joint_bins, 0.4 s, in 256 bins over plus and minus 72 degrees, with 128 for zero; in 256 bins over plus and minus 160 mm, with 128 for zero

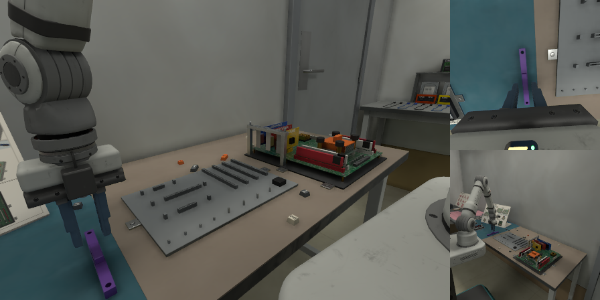R joints -38 38 115 0 27 32, 436 296 51, 0 0 -100, 11 -99 0, 27. Torso joints 514. Base. Camera 83 274 268, 81 -50 -32, -54 -84 -3

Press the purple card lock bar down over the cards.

128 129 128 128 128 128 62 128 128 128 128
